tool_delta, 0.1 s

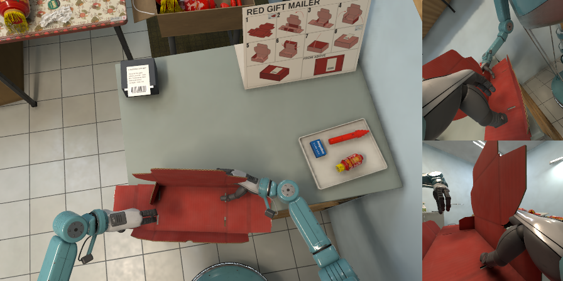R 23 1121 187, -78 57 -26, -55 -43 71, 54, tips 12 15 124, 17 85 126, 4 83 125. L -206 1050 82, 21 98 6, -94 21 -27, 57, tips 15 -11 124, 21 -83 125, 4 -82 126. Base. Camera 1952, 0 95 30, 100 0 0

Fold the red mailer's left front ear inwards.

R494492508501499499508t483489497i501495500m500500500 L454512502502498494501t500500500m500500500 B500500500
